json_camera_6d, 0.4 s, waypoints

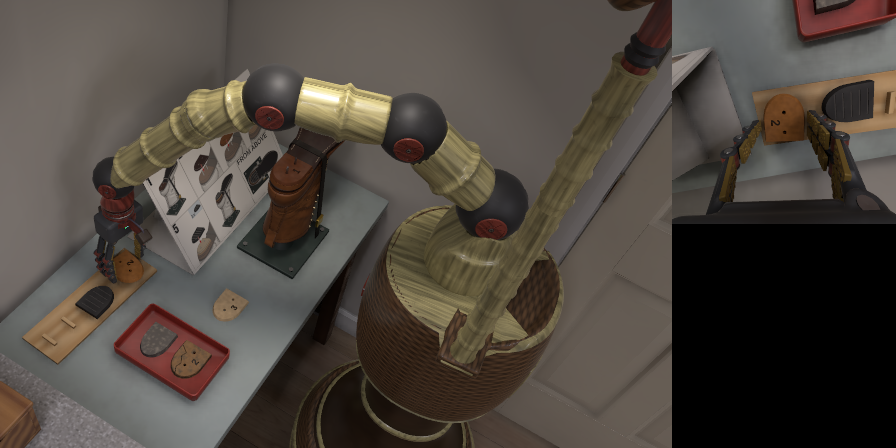R -477 84 1578, -17 63 76, -61 54 -58, 74. Camera 1372, 16 -62 -76
{"arm": {"position": [-0.477, 0.084, 1.578], "rotation": [0.773, 0.562, -0.295, -0.613, 0.539, -0.578], "gripper": 0.074}}

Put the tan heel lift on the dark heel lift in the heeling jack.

{"arm": {"position": [-0.476, 0.084, 1.577], "rotation": [0.773, 0.561, -0.296, -0.613, 0.540, -0.577], "gripper": 0.055}}
